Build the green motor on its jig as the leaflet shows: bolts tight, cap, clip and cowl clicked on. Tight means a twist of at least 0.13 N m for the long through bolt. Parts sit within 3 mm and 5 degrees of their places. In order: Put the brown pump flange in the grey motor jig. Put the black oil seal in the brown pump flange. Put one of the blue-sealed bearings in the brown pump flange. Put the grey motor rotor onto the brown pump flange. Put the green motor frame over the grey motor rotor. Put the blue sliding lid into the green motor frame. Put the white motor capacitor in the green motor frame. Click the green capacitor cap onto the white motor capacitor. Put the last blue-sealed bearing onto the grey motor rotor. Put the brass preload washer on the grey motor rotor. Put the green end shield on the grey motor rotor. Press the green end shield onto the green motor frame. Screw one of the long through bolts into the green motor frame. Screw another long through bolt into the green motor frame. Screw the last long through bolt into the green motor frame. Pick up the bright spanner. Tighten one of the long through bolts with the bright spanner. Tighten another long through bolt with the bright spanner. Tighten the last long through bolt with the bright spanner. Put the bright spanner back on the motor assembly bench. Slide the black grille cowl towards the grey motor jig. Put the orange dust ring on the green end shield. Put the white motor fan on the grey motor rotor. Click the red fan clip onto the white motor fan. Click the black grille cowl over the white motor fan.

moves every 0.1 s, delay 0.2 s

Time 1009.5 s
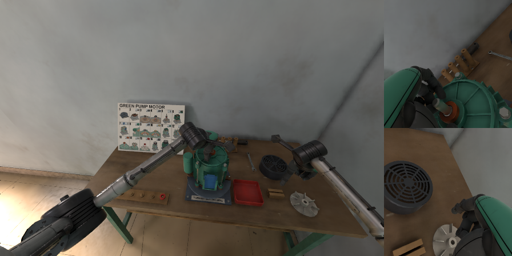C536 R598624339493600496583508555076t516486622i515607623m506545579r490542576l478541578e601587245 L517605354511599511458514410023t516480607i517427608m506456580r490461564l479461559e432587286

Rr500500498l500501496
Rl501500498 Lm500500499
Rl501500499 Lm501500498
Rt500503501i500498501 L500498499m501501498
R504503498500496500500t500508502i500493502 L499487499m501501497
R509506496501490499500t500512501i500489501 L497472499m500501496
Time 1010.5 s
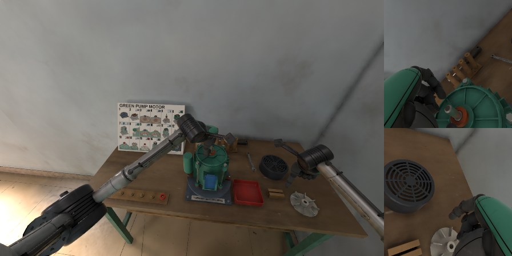C536 R602627338495600496576507565054t515500625i515594625m506543574r490540566l479539560e605586240 L515596353511599511458514410023t516480607i517427608m506457575r490460566l479461559e431584288

R517511493502482499500t500510485i501490488 L449492482497496502500
R517512492502482499500t501509490i501497495 L447494481497495503500
R518512492502482499500t500504495i500497499 L448494481497495503500
R518511493502482499500t500503498 L448494481497496503500e460492481
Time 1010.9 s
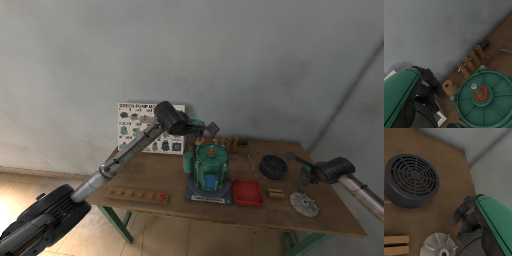C536 R609631335497600497557504582031t516514611i516577608m506543574r490540566l479539560e611581232 L500588348509599509462511408023t516480607i517427608m506457574r490460566l479461559e421583285

R518511493502482499500 L448494481496496503500e459490478
R516511493502483499500t500505499i500496499m500500498r500500498l500500498 L448495482496495503500
R513516494502487500500t500501500i500499500m500501500r500499500l501500500 L450495482497495502500
R509522496501491500500i500501500m500500501r500500501 L452495482497496502500
